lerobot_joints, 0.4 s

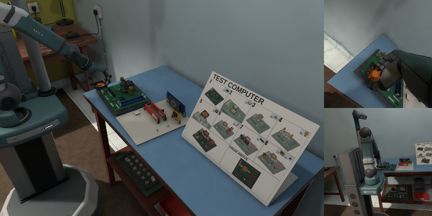R joints -92 -1 138 6 1, 32 412 75, -1 0 -100, -1 100 0, 53, tips 15 12 124, 21 80 125, 4 80 125. Torso joints 491. Base. Camera 1104 -8 735, -64 49 -59, 61 80 0
{"j1.pos": -91.7, "j2.pos": -1.1, "j3.pos": 138.4, "j4.pos": 5.7, "j5.pos": 1.2, "grip.pos": 55, "thumb_x.pos": 15.4, "thumb_y.pos": 12.1, "thumb_z.pos": 124.4, "index_x.pos": 20.7, "index_y.pos": 79.5, "index_z.pos": 125.2, "middle_x.pos": 3.6, "middle_y.pos": 79.9, "middle_z.pos": 125.3, "t1.pos": 491.5, "forward.pos": 0.0, "left.pos": 0.0, "turn_left.pos": 0.0}

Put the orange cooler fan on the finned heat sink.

{"j1.pos": -88.7, "j2.pos": 3.2, "j3.pos": 129.2, "j4.pos": 10.6, "j5.pos": 1.2, "grip.pos": 39, "thumb_x.pos": 16.3, "thumb_y.pos": 31.8, "thumb_z.pos": 121.8, "index_x.pos": 20.3, "index_y.pos": 65.7, "index_z.pos": 123.2, "middle_x.pos": 3.8, "middle_y.pos": 72.3, "middle_z.pos": 124.0, "t1.pos": 491.4, "forward.pos": -0.1, "left.pos": 0.0, "turn_left.pos": 0.0}
